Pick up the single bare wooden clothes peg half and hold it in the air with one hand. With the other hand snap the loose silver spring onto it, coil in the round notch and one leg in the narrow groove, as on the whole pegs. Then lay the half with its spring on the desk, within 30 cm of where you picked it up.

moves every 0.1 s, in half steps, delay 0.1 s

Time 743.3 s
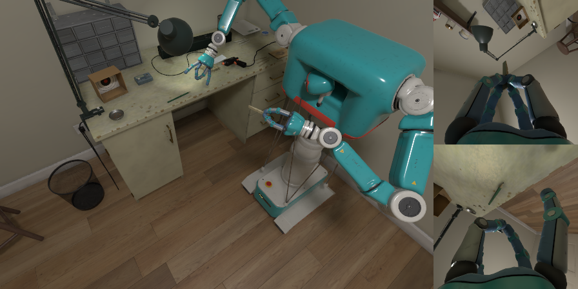C550 R473668509444571457552490415000t500492620i575500622m500502620r425500622e539576564 L546633402410494544498599510003t500508623i505500622m500491623r495500623e644660333

R460502542522522513500e489512500 Li470495473r535496465
R470508552526524507500e490512502 Li470495473r535496465
R483516557530522502500e489516500 Li470495473r535496465
R496524563534522494500e492514501 Li470495473r535496465
R501524555534518488500e490520502 Li470495473r535496465
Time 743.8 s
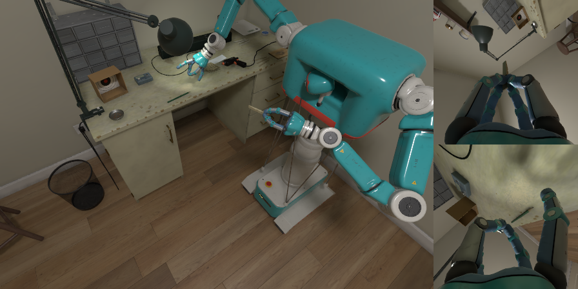C550 R464671523433573488533515407000t500492620i575500622m500502620r425500622e536580563 L546633402410494544498599510003t500508623i505500622m500491623r495500623e644660333

R503522542532512482500 Li470495473r535496465
R507524531530508476500 Li470495473r535496465
R508522523524504474500 Li470495473r535496465
R507518514517500472500 Li470495473r535496465
R509516507510498471500 Li470495473r535496465
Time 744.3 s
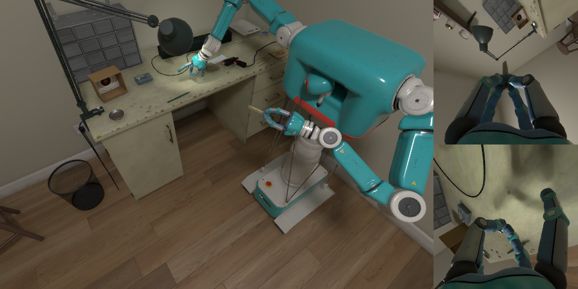C550 R466679533449585514530533411000t500492620i575500622m500502620r425500622e533589565 L546633402410494544498599510003t500508623i505500622m500491623r495500623e644660333

R515516501507496466500e493544511 Li470495473r535496465
R521514494502494465500e496546512 Li470495473r535496465
R526512495498492467500e500540513 Li470495473m499537464r535496465
R524506489493490470500e502532510 Li470495473m499537464r535496465
R525504487492488471500e500528506 Li470495473r535496465
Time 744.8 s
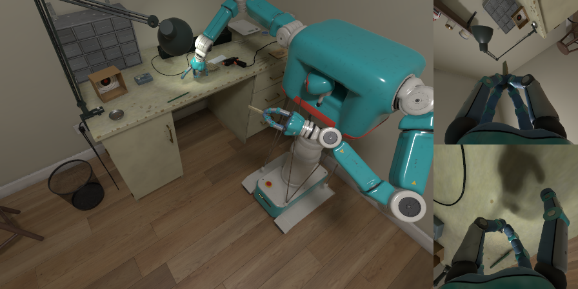C550 R471683532476596514544524413000t500492620i575500622m500502620r425500622e532599568 L546633402410494544498599510003t500508623i505500622m500491623r495500623e644660333

R523502487490488474500e500526504 Li470495473r535496465
R520498486488490479500e502522506 Li470495473r535496465
R519498489489492483500e502520506 Li470495473r535496465
R514498493491492486500 Li470495473r535496465
R510496492492494490500 Li470495473r535496465
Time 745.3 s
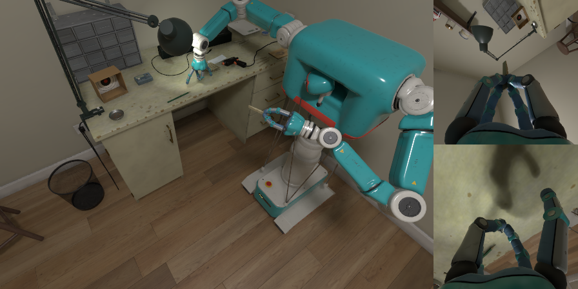C550 R477684528496600503555505417000t500492620i575500622m500502620r425500622e532605569 L546633402410494544498599510003t500508623i505500622m500491623r495500623e645660333

R507496495496496495500 Li470495473r535496465
R504498499499498498500m500495498 Li470495473r535496465
R501498502 Li470495473r535496465
Li470495473r535496465
Li470495473r535496465
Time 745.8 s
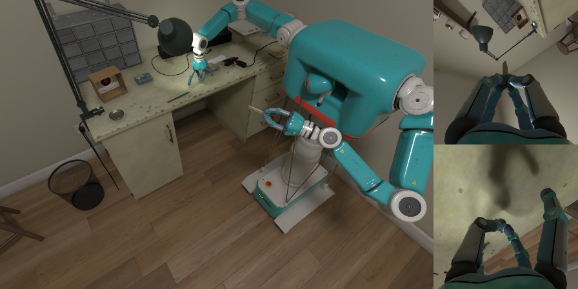C550 R478684527500600500558500418000t500492620i575500622m500502620r425500622e532605569 L546633402410494544498599510003t500508623i505500622m500491623r495500623e645660333

Rm500496497 Li470495473r535496465
Li470495473r535496465
Li470495473m499537464r535496465
Li470495473m499537464r535496465
Li470495473m499537464r535496465
Li470495473m499537464r535496465
Li470495473m499537464r535496465
Li470495473m499537464r535496465
R502502499 Li470495473m499537464r535496465
R503516501 Li470495473m499537464r535496465
R503524501 Li470495473m499537464r535496465
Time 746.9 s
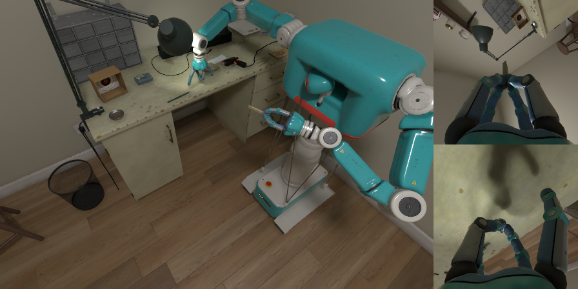C550 R479685527500600500558500418000t500492620i575500622m500502620r425500622e532607569 L546633402410494544498599510003t500508623i505500622m500491623r495500623e645660333

R502514499 Li470495473m499537464r535496465
Li470495473m499537464r535496465
Li470495473m499537464r535496465
R501498502 Li470495473m499537464r535496465
Rm500497498 Li470495473m499537464r535496465
Li470495473m499537464r535496465
R501496502 Li470495473m499537464r535496465
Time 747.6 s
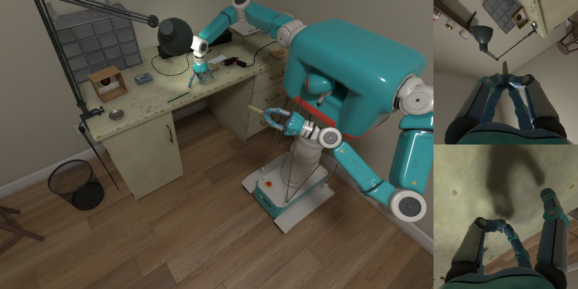C550 R479688527500600500558500418000t500492620i575500622m500502620r425500622e532609569 L546633402410494544498599510003t500508623i505500622m500491623r495500623e645660333

Li470495473m499537464r535496465
Li470495473m499537464r535496465
Li470495473m499537464r535496465
Li470495473m499537464r535496465
Li470495473m499537464r535496465
Rt500499500m500498499 Li470495473m499537464r535496465
Rt500486506m500513506 Li470495473m499537464r535496465
Rt500465509i499500501m500535510r501500500 Li470495474m499537465r535496466
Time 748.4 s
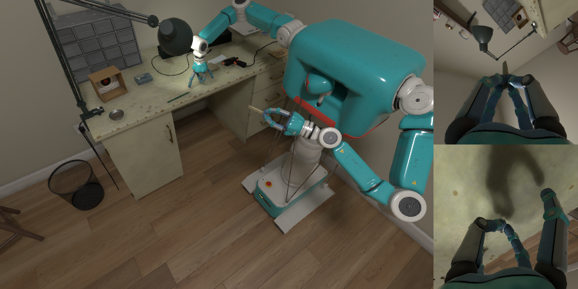C550 R479688527500600500558500418001t500489621i575500622m500503621r425500622e532608570 L546633402410494544498599510003t500508623i505500622m500491623r495500623e645660333

Rt500445506i498500502m500554508r502500501 Li470495474m499537465r535496466
Rt500448498i498500501m500556501r502500501 Li470495473m499537464r535496465
Rm500546494 Li470495473m499537464r535496465
Rt500483494m500526493 Li470495473m499537464r535496465
Rt500491496m500513495 Li470495474m499537465r535496466
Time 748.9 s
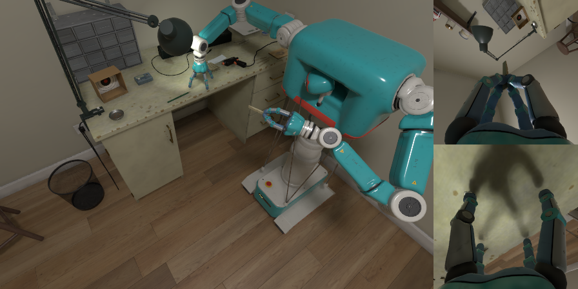C550 R479688527500600500558500418123t500430625i573500623m500566627r427500623e532608570 L546633402410494544498599510003t500508623i505500622m500491623r495500623e645660333

Rt500494497 Li470495474m499537465r535496466
Rt500496497m500502499 Lt500478483
Rt500499498m500500499 Lt500477483i470495473m499537464r535496465
Rt500501499 Li470495473m499537464r535496465
Rt500503500 Li470495473m499537464r535496465
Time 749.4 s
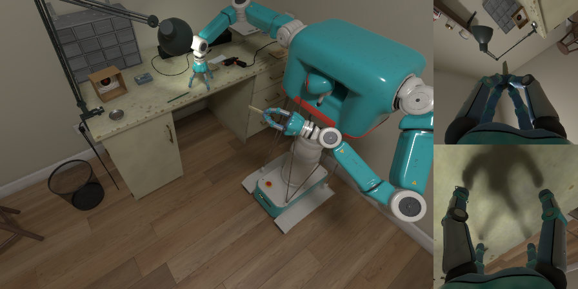C550 R479688527500600500558500418126t500423621i573500623m500573624r427500623e532608570 L546633402410494544498599510003t500508623i505500622m500491623r495500623e645660333

Rt500503501 Li470495473m499537464r535496465
Rt500503502 Li470495473m499537464r535496465
Rt500503502 Li470495473m499537464r535496465
Li470495473m499537464r535496465
Rt500502501 Li470495473m499537464r535496465
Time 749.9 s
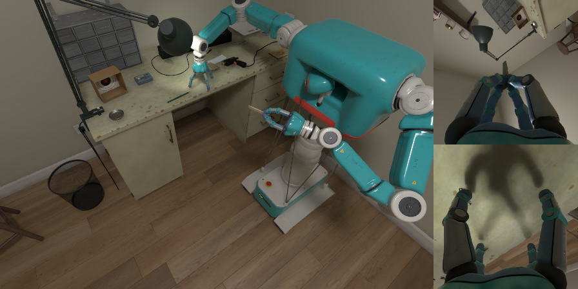C550 R479688527500600500558500418126t500427622i573500623m500573623r427500623e532608570 L546633402410494544498599510003t500508623i505500622m500491623r495500623e645660333

Rt500502501i492500500m500492500r508500500 Li470495473m499537464r535496465
Ri487500500m500488500r512500500 Li470495473m499537464r535496465
Ri488500500m500488500 Li470495473m499537464r535496465
Ri489500500m500489500r510500499 Li470495473m499537464r535496465
Ri489500500m500489500r510500500 Li470495473m499537464r535496465
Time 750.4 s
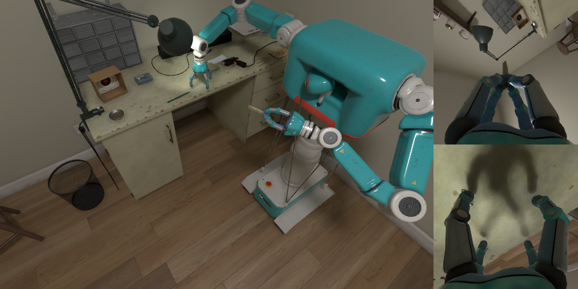C550 R479688527500600500558500418117t500429623i559500623m500560623r440500623e532608570 L546633402410494544498599510003t500508623i505500622m500491623r495500623e645660333

Rt500499500i488500500m500489500r511500500 Li470495473m499537464r535496465
Ri489500500m500489500r512500500 Li470495473m499537464r535496465
Ri489500500m500489500r511500500 Li470495473m499537464r535496465
Ri488500500m500489500r511500500 Li470495473m499537464r535496465
Ri488500500m500488500r512500500 Li470495473m499537464r535496465
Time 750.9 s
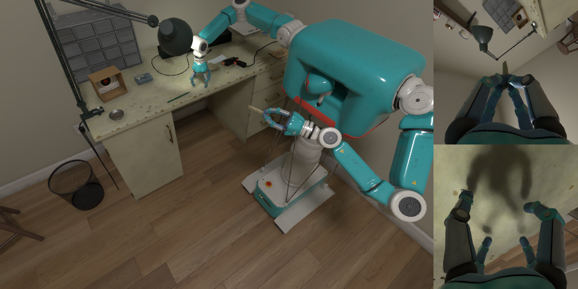C550 R479688527500600500558500418104t500428623i545500623m500546624r454500623e532608570 L546633402410494544498599510003t500508623i505500622m500491623r495500623e645660333

Ri488500500m500488500r512500500 Li470495473m499537464r535496465
Ri488500500m500488500r512500500 Li470495473m499537464r535496465
Ri487500500m500487500r513500500 Li470495473m499537464r535496465
Ri487500500m500487500r513500500 Li470495473m499537464r535496465
Rt500505500i496500499m500495499r505500499 Li470495473m499537464r535496465
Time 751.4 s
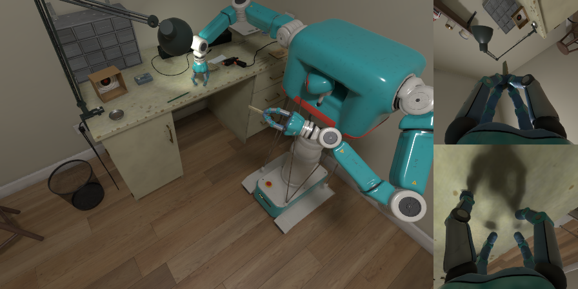C550 R479688527500600500558500418086t500428623i526500624m500527624r473500624e532608570 L546633402410494544498599510003t500508623i505500622m500491623r495500623e645660333

Rt500513501i496500497m500495497r504500497 Li470495473m499537464r535496465
Rt500518502i491500495m500491495r509500495 Li470495474m499537465r535496466
Rt500519501i485500493m500486493r514500493 Li470495474m499537465r535496466
Li470495473m499537464r535496465
Rt500515498i485500495m500485495r515500495 Li470495473m499537464r535496465
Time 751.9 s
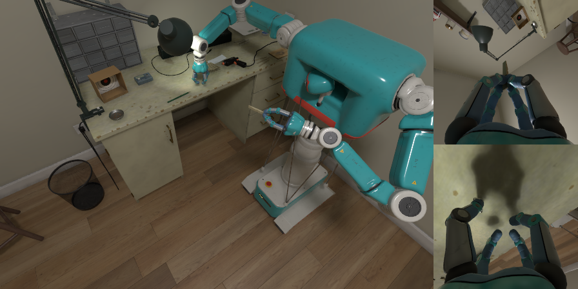C550 R479688527500600500558500418050t500450625i512500617m500513617r486500617e532608570 L546633402410494544498599510003t500508623i505500622m500491623r495500623e645660333

Rt500512497i489500497m500488497r512500497 Li470495473m499537464r535496465
Rt500511497i491500498m500490498 Li470495473m499537464r535496465
Rt500511497i488500497m500488497r511500498 Li470495474m499537465r535496466
Rt500509498i487500496m500486495r512500496 Li470495474m499537465r535496466
Rt500507499i486500495m500484494r514500496 Li470495473m499537464r535496465
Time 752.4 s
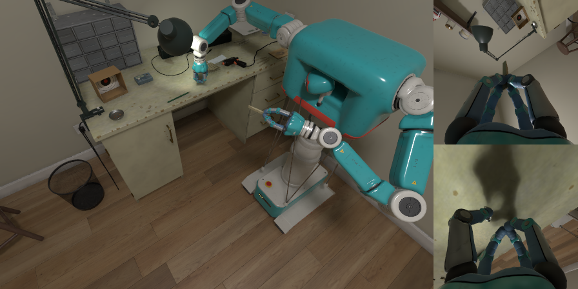C550 R479688527500600500558500418029t500465622i505500618m500507619r494500618e532608570 L546633402410494544498599510003t500508623i505500622m500491623r495500623e645660333

Rt500506499i484500492m500482492r515500493 Li470495473m499537464r535496465
Rt500505499i483500491m500481490r517500492 Li470495473m499537464r535496465
Rt500505499i481500490m500480489r518500490 Li470495473m499537464r535496465
Rt500504499i480500488m500479487r519500489 Li470495474m499537465r535496466
Rt500496504i504500503m500504501r494500502 Li470495474m499537465r535496466
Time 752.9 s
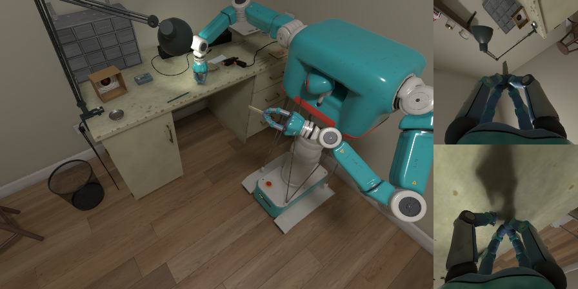C550 R479688527500600500558500418020t500474620i504500622m500507623r495500622e532608570 L546633402410494544498599510003t500508623i505500622m500491623r495500623e645660333

Rt500506504i515500501m500515500r486500501 Li470495473m499537464r535496465
Rt500508504i514500500r486500501 Li470495473m499537464r535496465
Rt500512501i514500500m500511500r487500501 Li470495473m499537464r535496465
Rt500508500i508500500 Li470495474m499537465r535496466
Rr496500500 Li470495474m499537465r535496466
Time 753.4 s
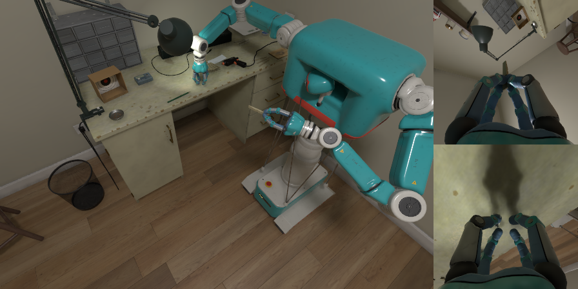C550 R479688527500600500558500418024t500484624i519500623m500521623r481500623e532608570 L546633402410494544498599510003t500508623i505500622m500491623r495500623e645660333

Rt500502499m500500501r499500500 Li470495473m499537464r535496465
Rt500500499m500499500 Li470495473m499537464r535496465
Rt500498499m500499500 Li470495473m499537464r535496465
Rt500497500 Li470495474m499537465r535496466
Rt500497500i499500500m500499500r501500500 Li470495474m499537465r535496466
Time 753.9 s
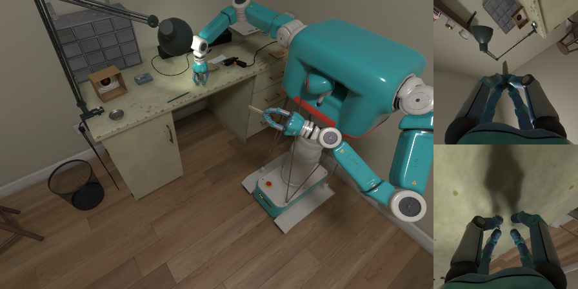C550 R479688527500600500558500418023t500484623i521500623m500521623r479500623e532608570 L546633402410494544498599510003t500508623i505500622m500491623r495500623e645660333

Rt500497500 Li470495473m499537464r535496465
Rt500497500 Li470495473m499537464r535496465
Li470495473m499537464r535496465
Li470495474m499537465r535496466
Rt500499500 Li470495474m499537465r535496466
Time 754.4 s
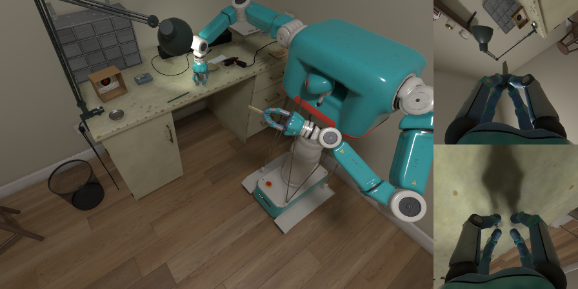C550 R479688527500600500558500418026t500480623i520500623m500520623r480500623e532608570 L546633402410494544498599510003t500508623i505500622m500491623r495500623e645660333

Li470495473m499537464r535496465
Li470495473m499537464r535496465
Li470495473m499537464r535496465
Li470495474m499537465r535496466
Rt500501500 Li470495474m499537465r535496466
Li470495473m499537464r535496465
Li470495473m499537464r535496465
Li470495473m499537464r535496465
Li470495474m499537465r535496466
Li470495474m499537465r535496466
Li470495473m499537464r535496465
Li470495473m499537464r535496465
Li470495473m499537464r535496465
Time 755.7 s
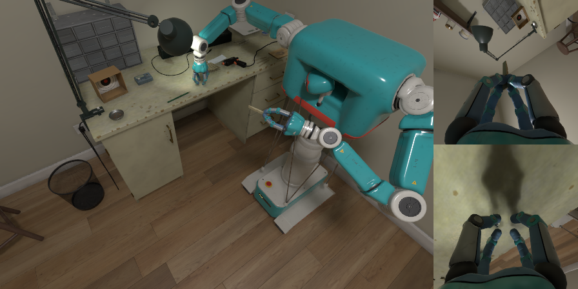C550 R479688527500600500558500418026t500480623i520500623m500520623r480500623e532608570 L546633402410494544498599510003t500508623i505500622m500491623r495500623e645660333

Li470495474m499537465r535496466
Li470495474m499537465r535496466
Li470495473m499537464r535496465
Li470495473m499537464r535496465
Li470495473m499537464r535496465
Li470495474m499537465r535496466
Li470495474m499537465r535496466
Li470495473m499537464r535496465
Li470495473m499537464r535496465
Rt500500499 Li470495473m499537464r535496465
Li470495474m499537465r535496466
Li470495474m499537465r535496466
Li470495473m499537464r535496465
Rt500500501 Li470495473m499537464r535496465
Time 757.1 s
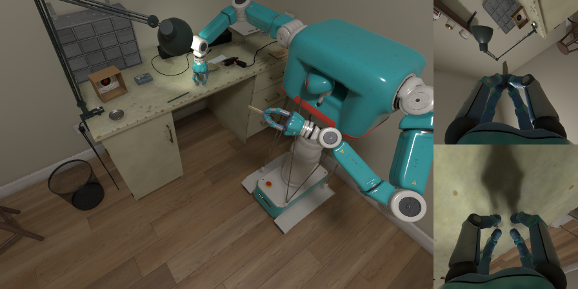C550 R479688527500600500558500418026t500480622i520500623m500520623r480500623e532608570 L546633402410494544498599510003t500508623i505500622m500491623r495500623e645660333

Li470495473m499537464r535496465
Li470495474m499537465r535496466
Li470495474m499537465r535496466
Li470495473m499537464r535496465
Li470495473m499537464r535496465
Li470495473m499537464r535496465
Li470495474m499537465r535496466
Li470495474m499537465r535496466
Li470495473m499537464r535496465
Li470495473m499537464r535496465
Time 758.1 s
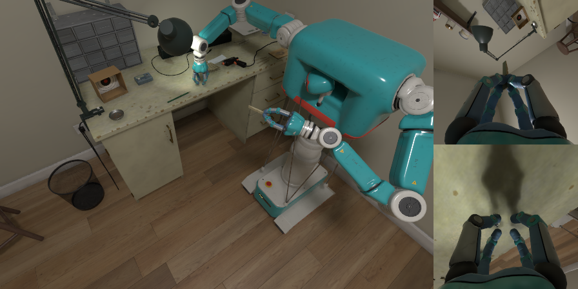C550 R479688527500600500558500418026t500480623i520500623m500520623r480500623e532608570 L546633402410494544498599510003t500508623i505500622m500491623r495500623e645660333

Li470495473m499537464r535496465
Li470495474m499537465r535496466
Li470495474m499537465r535496466
Li470495473m499537464r535496465
Li470495473m499537464r535496465
Li470495473m499537464r535496465
Li470495474m499537465r535496466
Li470495474m499537465r535496466
Ri496500500m500496500r504500500 Li470495473m499537464r535496465
Rt500504498i495500498m500494498r505500498 Li470495473m499537464r535496465
Rt500507497i490500496m500490496r510500496 Li470495473m499537464r535496465
Rt500509496i489500494m500488494r512500494 Li470495474m499537465r535496466
Rr509500495 Li470495474m499537465r535496466
Rt500505498i494500497m500493497r507500497 Li470495473m499537464r535496465
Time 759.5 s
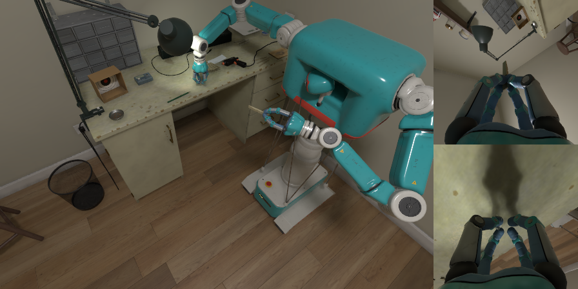C550 R479688527500600500558500418008t500488620i510500619m500509619r490500619e532608570 L546633402410494544498599510003t500508623i505500622m500491623r495500623e645660333

Li470495473m499537464r535496465
Li470495473m499537464r535496465
Rt500502500i497500500 Li470495474m499537465r535496466
Ri497500499m500496498 Li470495474m499537465r535496466
Rt500502500i496500499r504500499 Li470495474m499537465r535496466
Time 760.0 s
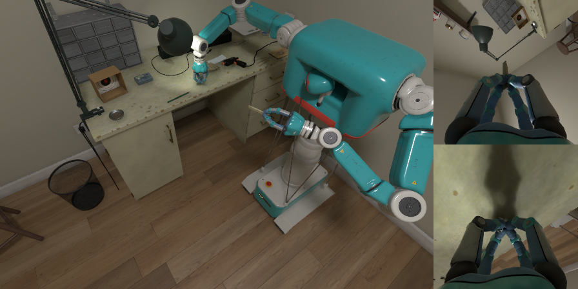C550 R479688527500600500558500418004t500490620i508500619m500508619r493500619e532608570 L546633402410494544498599510003t500508623i505500622m500491623r495500623e645660333

Ri497500499r503500499 Li470495473m499537464r535496465
Rt500500501i500500501m500499500r501500500 Li470495473m499537464r535496465
Rt500499501i502500501m500501501r498500501 Li470495473m499537464r535496465
Rt500498502i503500502m500502502r497500502 Li470495474m499537465r535496466
Rt500497501i504500502m500503502r496500502 Li470495474m499537465r535496466
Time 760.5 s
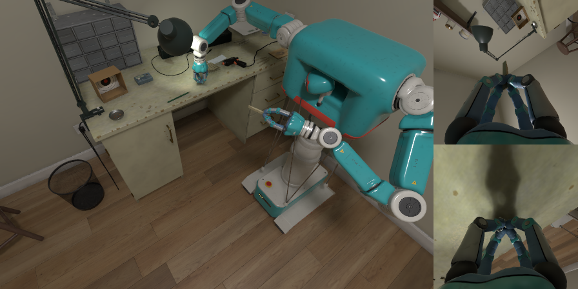C550 R479688527500600500558500418005t500490621i509500620m500509620r492500620e532608570 L546633402410494544498599510003t500508623i505500622m500491623r495500623e645660333

Ri504500502 Li470495474m499537465r535496466
Rt500499500i501500500m500501500r499500500 Li470495473m499537464r535496465
Rt500504498i495500497m500495497r505500497 Li470495473m499537464r535496465
Rt500506497i491500495m500491495r508500495 Li470495473m499537464r535496465
Rm500492496r508500496 Li470495474m499537465r535496466
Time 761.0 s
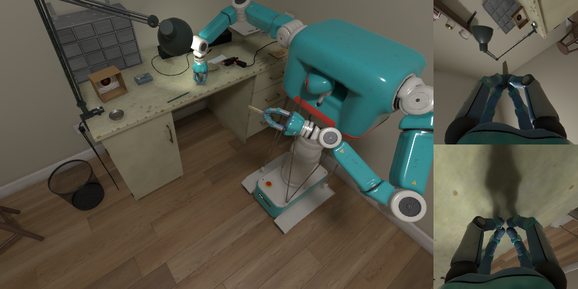C550 R479688527500600500558500418006t500489621i509500620m500509620r491500620e532608570 L546633402410494544498599510003t500508623i505500622m500491623r495500623e645660333

Rt500504498 Li470495474m499537465r535496466
Ri495500498 Li470495474m499537465r535496466
Rt500499500i499500500m500499499r501500500 Li470495473m499537464r535496465
R500498500t500490502i509500502m500509502r491500502 Li470495473m499537464r535496465
Rt500483503i518500504m500518504r482500504 Li470495473m499537464r535496465
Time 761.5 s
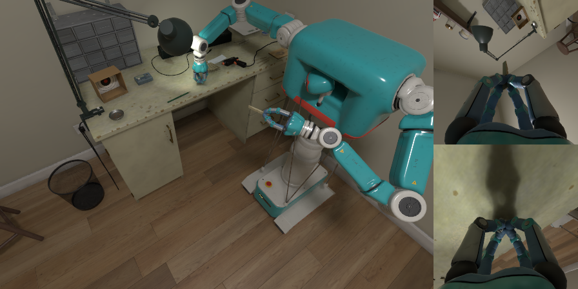C550 R479688527500600500558500418004t500491620i508500619m500508620r492500619e532608569 L546633402410494544498599510003t500508623i505500622m500491623r495500623e645660333

Rt500483502i518500503m500518503r482500503 Li470495474m499537465r535496466
Rt500487501 Li470495474m499537465r535496466
Rt500491501i507500501r493500501 Li470495474m499537465r535496466
Li470495473m499537464r535496465
Li470495473m499537464r535496465
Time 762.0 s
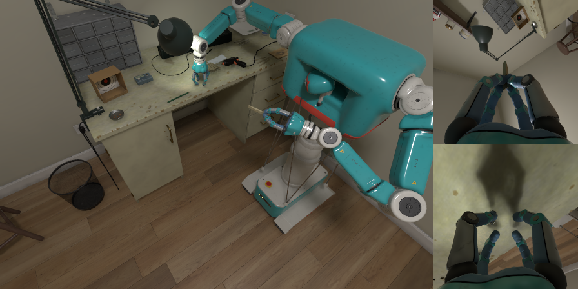C550 R479688527500600500558500418042t500470623i526500623m500526623r474500623e532609569 L546633402410494544498599510003t500508623i505500622m500491623r495500623e645660333

Rt500499500 Li470495473m499537464r535496465
Rt500501500 Li470495474m499537465r535496466
Rt500502500 Li470495474m499537465r535496466
Rt500503500 Li470495474m499537465r535496466
Rt500503500 Li470495473m499537464r535496465
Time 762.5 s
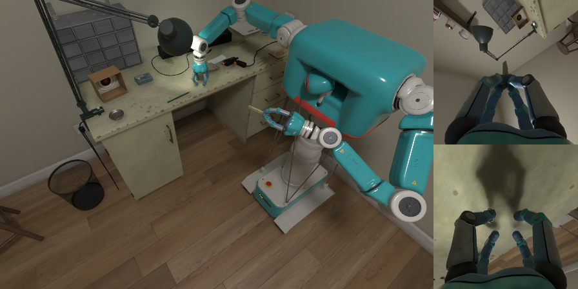C550 R479688527500600500558500418043t500470623i527500623m500527623r473500623e532609569 L546633402410494544498599510003t500508623i505500622m500491623r495500623e645660333

Rt500503500 Li470495473m499537464r535496465
Li470495473m499537464r535496465
Rt500502500 Lt499477483i470495474m499537465r535496466
Lt499477483i470495474m499537465r535496466
Lt499477483i470495474m499537465r535496466
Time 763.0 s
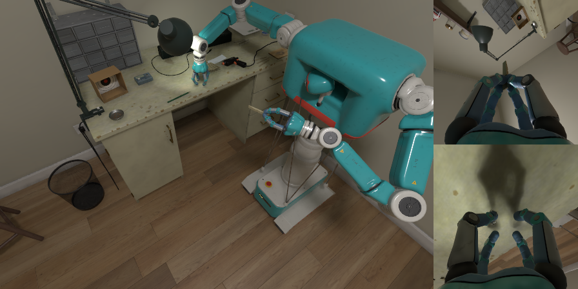C550 R479688527500600500558500418040t500474623i527500623m500527623r473500623e532609569 L546633402410494544498599510003t500508623i505500622m500491623r495500623e645660333

Lt499477483i470495473m499537464r535496465
Rt500500499 Lt499477483i470495473m499537464r535496465
Lt499477483i470495473m499537464r535496465
Lt499477483i470495474m499537465r535496466
Lt499477483i470495474m499537465r535496466
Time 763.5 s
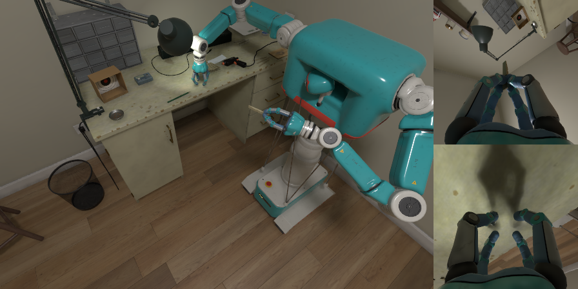C550 R479688527500600500558500418039t500474623i527500623m500527623r473500623e532609569 L546633402410494544498599510003t500508623i505500622m500491623r495500623e645660333

Rt500495500i505500500m500505500r495500500 Lt499477483i470495474m499537465r535496466
Rt500484500i513500500m500513500r487500500 Lt499477483i470495473m499537464r535496465
Rt500473499i521500500m500521500r479500500 Lt499477483i470495473m499537464r535496465
Rt500469498i521500500m500521500r479500500 Lt499477483i470495474m499537465r535496466
Rt500475497 Lt499477483i470495474m499537465r535496466
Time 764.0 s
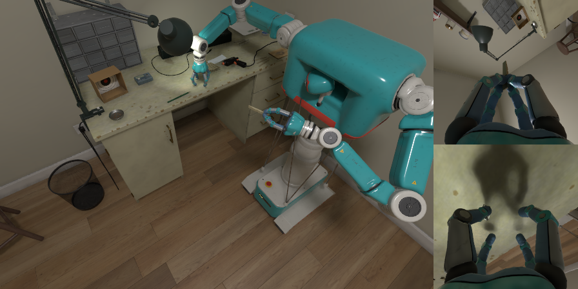C550 R479688527500600500558500418080t500450622i543500624m500543623r457500624e532609569 L546633402410494544498599510003t500508623i505500622m500491623r495500623e645660333

Rt500484498 Lt499477483i470495474m499537465r535496466
Lt499477483i470495473m499537464r535496465
Rt500499500 Lt499477483i470495473m499537464r535496465
Rt500504501r499500500 Lt499477483i470495474m499537465r535496466
Rt500507502 Lt499477483i470495474m499537465r535496466
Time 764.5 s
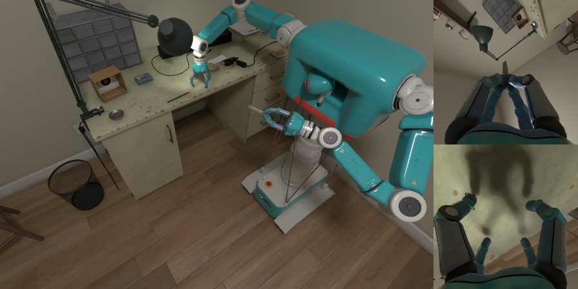C550 R479688527500600500558500418102t500436621i551500623m500551623r449500623e532609569 L546633402410494544498599510003t500508623i505500622m500491623r495500623e645660333

Rt500508502 Lt499477483i470495474m499537465r535496466
Rt500508502 Lt499477483i470495473m499537464r535496465
Rt500507501 Lt499477483i470495473m499537464r535496465
Rt500506501 Lt499477483i470495474m499537465r535496466
Rt500505500 Lt499477483i470495474m499537465r535496466
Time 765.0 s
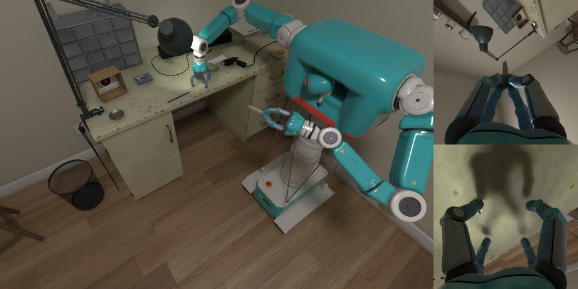C550 R479688527500600500558500418091t500447623i551500623m500551623r449500623e532609569 L546633402410494544498599510003t500508623i505500622m500491623r495500623e645660333

Lt499477483i470495474m499537465r535496466
Rt500502500 Lt499477483i470495473m499537464r535496465
Lt499477483i470495473m499537464r535496465
Lt499477483i470495474m499537465r535496466
Rt500499500 Lt499477483i470495474m499537465r535496466
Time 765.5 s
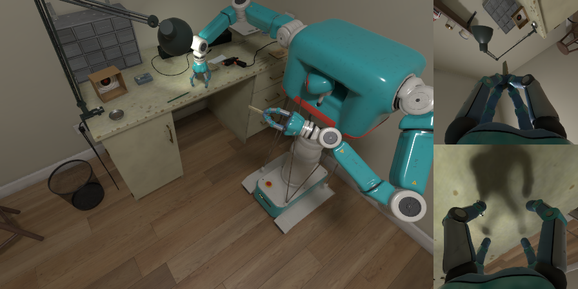C550 R479688527500600500558500418087t500450623i551500623m500551623r449500623e532609569 L546633402410494544498599510003t500508623i505500622m500491623r495500623e645660333

Lt499477483i470495474m499537465r535496466
Rt500498500 Lt499477483i470495473m499537464r535496465
Lt499477483i470495473m499537464r535496465
Lt499477483i470495474m499537465r535496466
Rt500499500 Lt499477483i470495474m499537465r535496466
